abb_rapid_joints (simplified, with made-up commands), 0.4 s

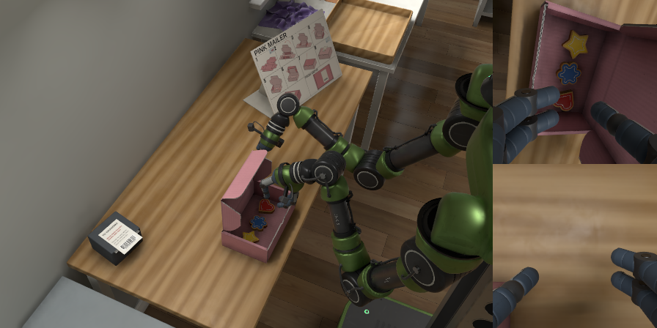R joints 7 28 92 43 -104 87, 674 -213 863, 35 -1 -94, 9 -99 4, 64, tips 0 -41 145, 12 40 147, -12 40 147. L joints -34 17 131 -33 -95 -157, 519 28 992, 32 0 -95, 94 14 32, 28, tips 0 23 145, 12 -22 147, -12 -21 146. Torso joints 516. Base. Camera 219 888 2156, 28 -61 -75, -91 -42 0
T_ROB_R: MoveAbsJ [6.6,27.6,91.6,42.5,-104.4,86.8], v10, fine, tool0;
T_ROB_R: g_MoveTo 64.4;
T_ROB_R: Set_thumb [0.0,-41.3,145.0];
T_ROB_R: Set_index [11.5,40.3,146.6];
T_ROB_R: Set_middle [-11.5,40.0,146.7];
T_ROB_L: MoveAbsJ [-34.0,17.1,131.1,-33.3,-95.4,-156.9], v10, fine, tool0;
T_ROB_L: g_MoveTo 27.5;
T_ROB_L: Set_thumb [0.0,23.0,145.2];
T_ROB_L: Set_index [11.5,-22.0,146.5];
T_ROB_L: Set_middle [-11.5,-21.3,146.1];
Set_torso [515.7];
Set_base [0.0,0.0,0.0];

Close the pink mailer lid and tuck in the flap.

T_ROB_R: g_MoveTo 64.8;
T_ROB_R: Set_thumb [0.0,-41.6,145.0];
T_ROB_R: Set_index [11.5,40.7,146.6];
T_ROB_R: Set_middle [-11.5,40.4,146.7];
T_ROB_L: MoveAbsJ [-31.8,30.5,125.7,-29.6,-102.8,-164.2], v200, fine, tool0;
T_ROB_L: g_MoveTo 28.2;
T_ROB_L: Set_thumb [0.0,23.3,145.3];
T_ROB_L: Set_index [11.5,-21.5,146.4];
T_ROB_L: Set_middle [-11.5,-21.7,146.2];
Set_base [0.0,-0.1,0.0];
